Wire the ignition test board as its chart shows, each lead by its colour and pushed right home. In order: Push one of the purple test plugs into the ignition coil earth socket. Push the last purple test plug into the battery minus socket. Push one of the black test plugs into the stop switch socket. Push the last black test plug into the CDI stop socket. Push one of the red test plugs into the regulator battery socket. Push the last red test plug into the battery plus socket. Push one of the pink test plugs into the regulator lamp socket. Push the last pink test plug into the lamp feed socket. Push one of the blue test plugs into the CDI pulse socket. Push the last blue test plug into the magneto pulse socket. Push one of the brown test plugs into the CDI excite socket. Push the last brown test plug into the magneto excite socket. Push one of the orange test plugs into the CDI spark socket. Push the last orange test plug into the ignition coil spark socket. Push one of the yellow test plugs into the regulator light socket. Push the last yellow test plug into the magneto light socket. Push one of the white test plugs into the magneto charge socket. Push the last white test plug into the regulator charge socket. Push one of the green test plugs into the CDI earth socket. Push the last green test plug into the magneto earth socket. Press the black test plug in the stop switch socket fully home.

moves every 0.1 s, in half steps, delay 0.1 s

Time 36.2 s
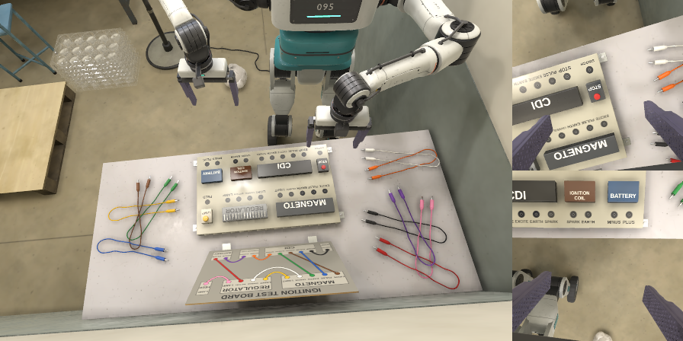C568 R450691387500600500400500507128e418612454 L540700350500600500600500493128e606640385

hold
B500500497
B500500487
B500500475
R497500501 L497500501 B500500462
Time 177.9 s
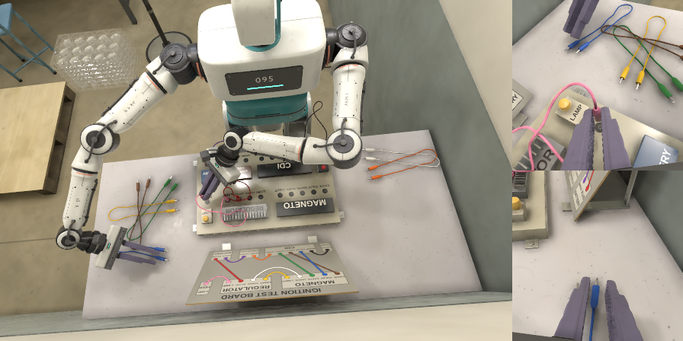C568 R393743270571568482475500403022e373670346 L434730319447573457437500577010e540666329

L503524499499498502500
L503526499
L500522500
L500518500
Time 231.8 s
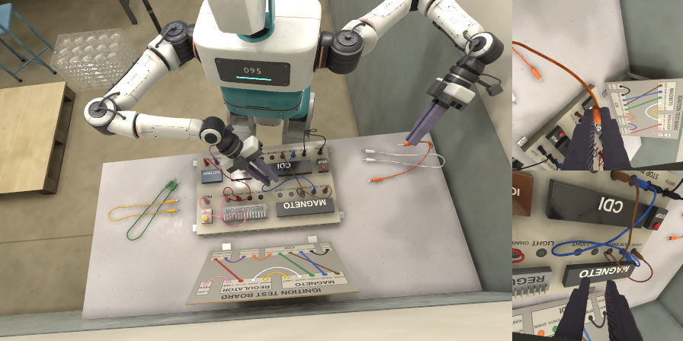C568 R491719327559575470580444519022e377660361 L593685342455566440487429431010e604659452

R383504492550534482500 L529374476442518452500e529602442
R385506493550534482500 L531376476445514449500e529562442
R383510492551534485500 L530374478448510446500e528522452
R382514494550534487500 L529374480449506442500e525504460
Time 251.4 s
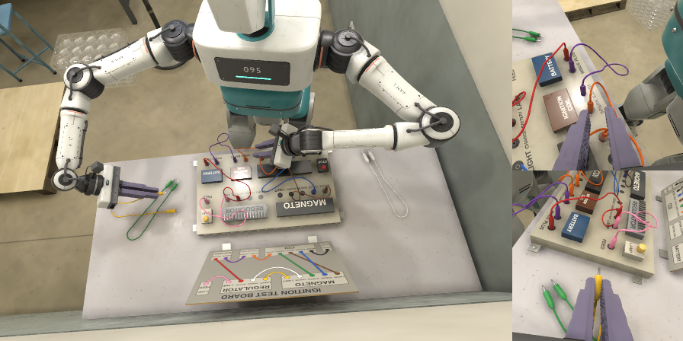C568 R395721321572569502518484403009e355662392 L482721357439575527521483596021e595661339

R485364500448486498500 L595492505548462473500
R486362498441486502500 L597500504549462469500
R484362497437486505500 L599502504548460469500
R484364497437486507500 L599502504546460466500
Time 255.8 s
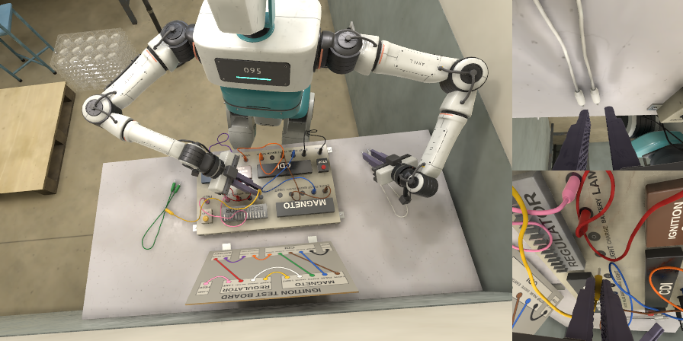C568 R482730323565574482527500596009e371668368 L581743360474569568407500464021e621661376

R499512497
R499524497
R498528499
R500522500
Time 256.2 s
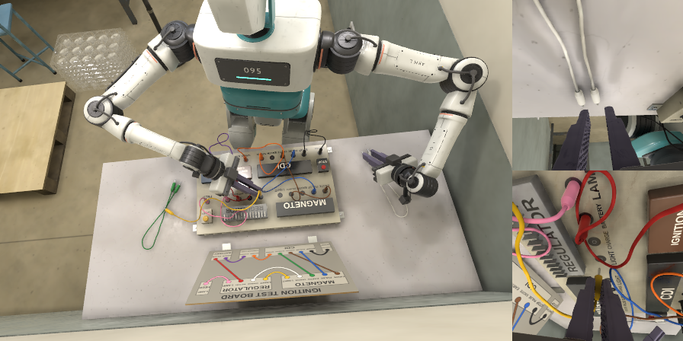C568 R481734322565574482527500596009e371670368 L581743360474569568407500464021e621661376

R500516500
R500514500
R500514500
R500512500
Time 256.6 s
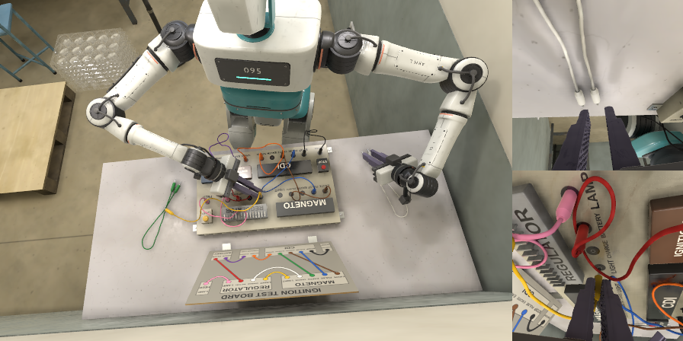C568 R481737322565574482527500596009e372672368 L581743360474569568407500464021e621661376

hold
R498504499
hold
R498504499502502501500
hold
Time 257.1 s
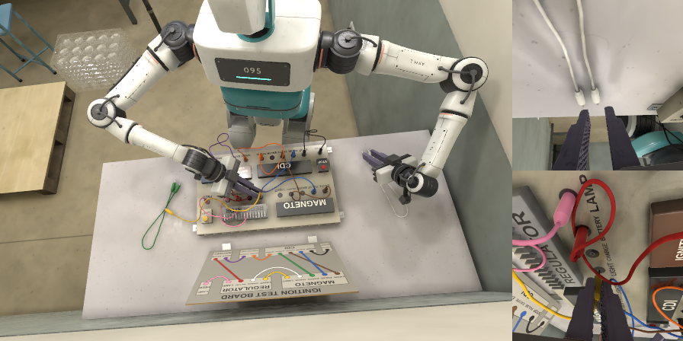C568 R481738322565573481527500596009e372673368 L581743360474569568407500464021e621661376

hold
R498516499501500504500
R496530501
R493540502502500507500e509504492
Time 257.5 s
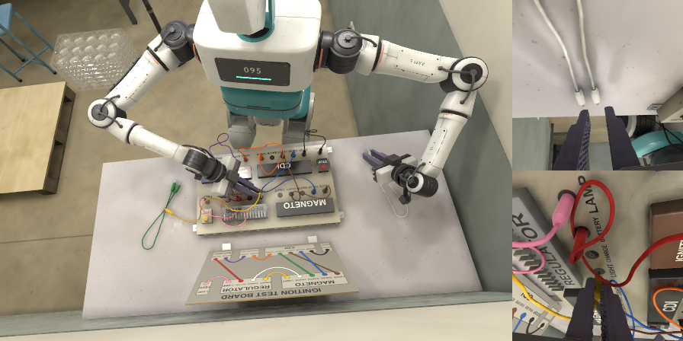C568 R482740322565574481528500596009e372673368 L581743360474569568407500464021e621661376

R491544501503500509500
R491546501
hold
hold
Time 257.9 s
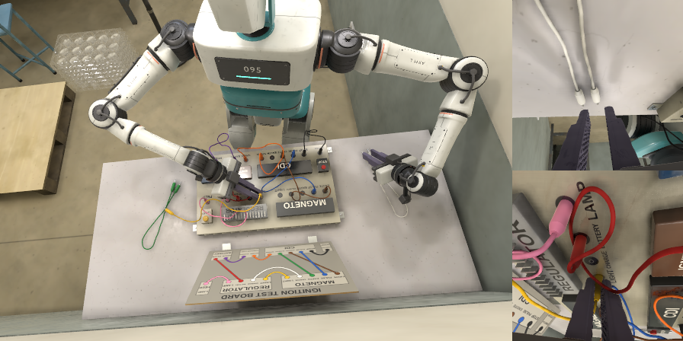C568 R482741322565574481527500596009e373673367 L581743360474569568407500464021e621661376

R493534502
R496524501503502505500
R498514499
R498512499501500503500
R498512499501500503500
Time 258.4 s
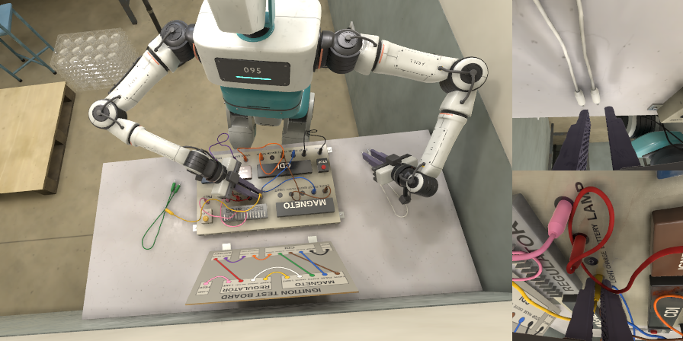C568 R482741322565574481528500596009e372674368 L581744360474569568407500464021e621661376

hold
hold
R498512499501500504513
hold
hold
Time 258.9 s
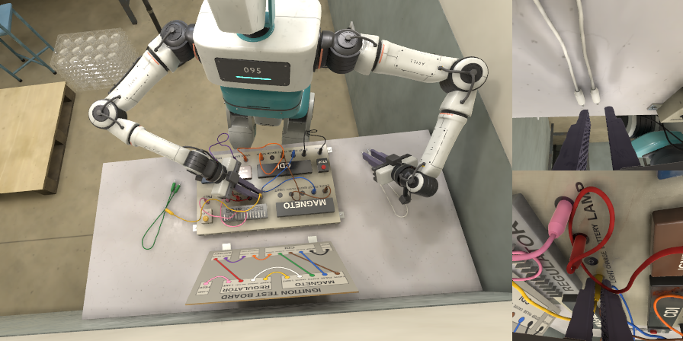C568 R482741322565573481527500596009e372674368 L581743360474569568407500464021e621661376

hold
R500498500
R492484504
R484468503
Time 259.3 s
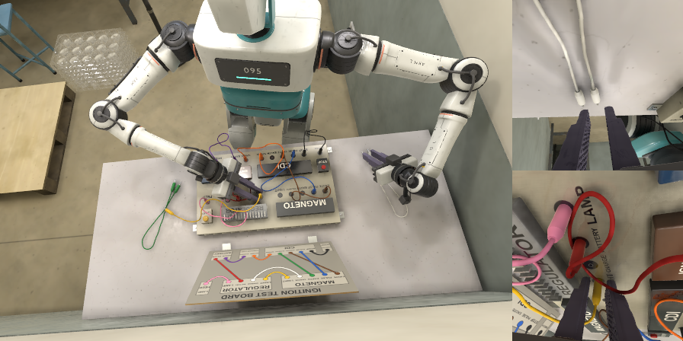C568 R481742323564574482527500596022e373674367 L581743360474569568407500464021e621661376

R476444503503500503500
R468424500506502506500
R455416496515502513500 L500500500
R442420492524504522500
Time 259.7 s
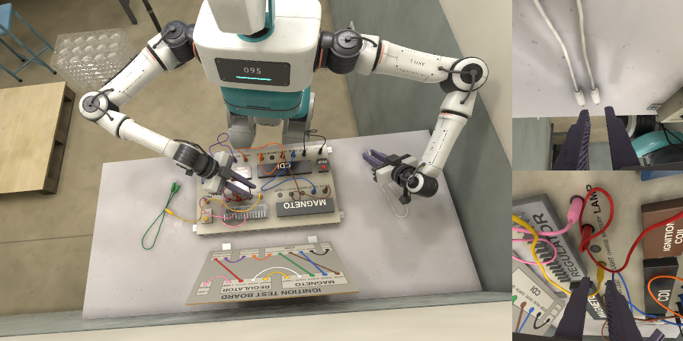C568 R475729323561577483529498596022e369667370 L581743360474569568407500464021e621661376

R420452489533506536500
R399488487540508546500e532444466
R389504486541510551500e542446461
R385508485539510554500e549460457
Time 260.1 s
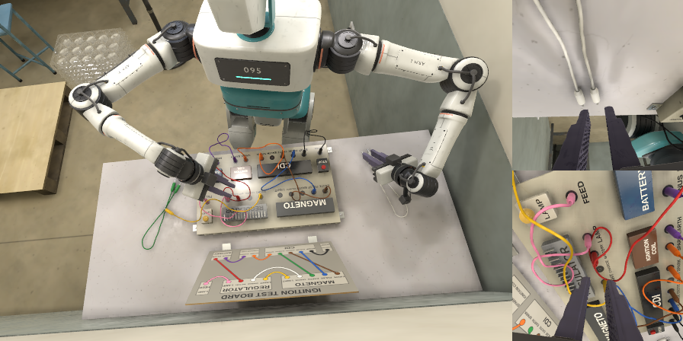C568 R456721320537593503536483592022e371655366 L581743360474569568407500464021e621661376

R385510485536512558500e556472455
R383514484534512559500e563480453
R383520484531512560500e569488453
R381524484529512562500
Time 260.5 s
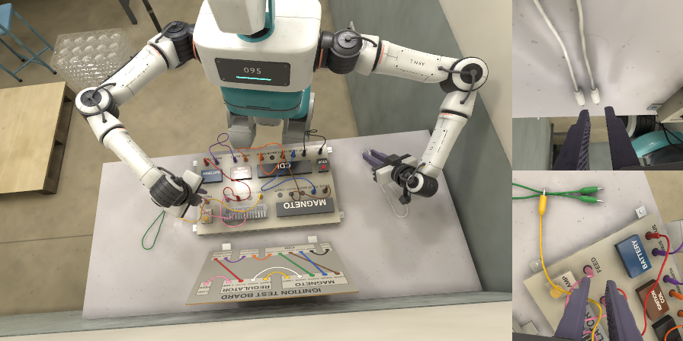C568 R431723317499596527552478582022e382648357 L581743360474569568407500464021e621661376

R382530482526510565500
R384532482522508564500
R397532482517508558500
R412536485513504550500
